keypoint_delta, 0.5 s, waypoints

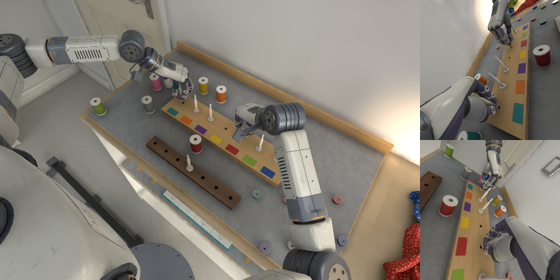R 94 602 443, -1 100 8, -44 -7 90, 0, tips 15 38 124, 23 55 125, 7 52 125, -10 41 59, -22 41 53. L -111 602 605, 8 100 1, -100 8 -1, 3, tips 15 -37 125, 24 -54 125, 6 -58 126, -10 -42 59, -22 -40 54. Camera 672, -1 82 57, 100 2 0

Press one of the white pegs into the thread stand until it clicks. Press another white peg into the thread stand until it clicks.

R501501501496500502500501494t501506498i499496499m500498499r500500501l500499500 L500502500505499500496500500t501494498i499501499m500504498r500500501l501500501
